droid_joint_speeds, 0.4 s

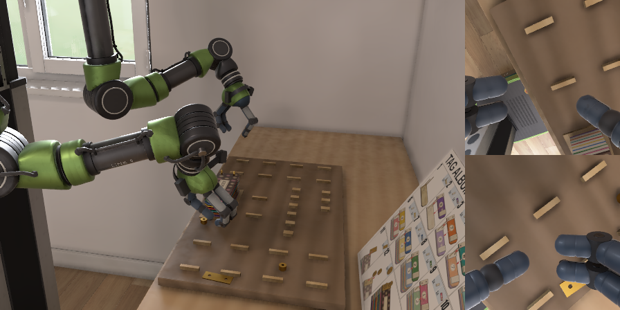R joints -20 -3 106 35 -106 52, 438 -16 99, 34 19 -92, 83 -53 20, 20, tips 0 -19 129, 12 18 130, -12 18 130. L joints 47 -4 113 39 -96 113, 380 443 131, 0 0 -100, 88 -48 0, 53, tips 0 36 133, 12 -35 134, -12 -35 134. Torso joints 732. Base. Camera 638 -836 583, -19 91 -37, 98 21 1

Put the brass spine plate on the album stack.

[0.35, 0.01, -0.13, 0.10, 0.50, 1.47, 0.85, 0.000, 0.000, 0.000, 0.000, 0.000, 0.000, 0.000, 0.000, 0.000, 0.00, 0.00, 0.00, 0.00, 0.00, 0.00, 0.58, 0.000, 0.000, 0.000, 0.000, 0.000, 0.000, 0.000, 0.000, 0.000, 0.000, 0.000, 0.000, 0.000]
